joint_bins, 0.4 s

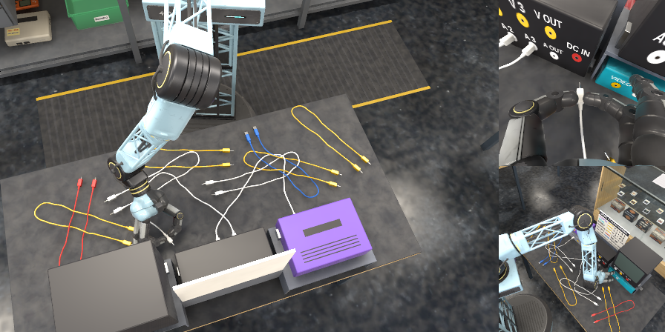R joints -8 77 -28 108 -43 -71 102, 766 -45 51, 66 42 -62, 62 -77 14, 6, tips 0 -18 158, 30 92 178, 0 12 159, -30 101 174. Torso joints 765. Base. Camera 1095 138 1374, -41 5 -91, 0 100 6

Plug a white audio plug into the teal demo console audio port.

136 126 127 128 146 138 136 0 128 128 128 128 129 128 128 128 128 128 125 130 129 128 128 128
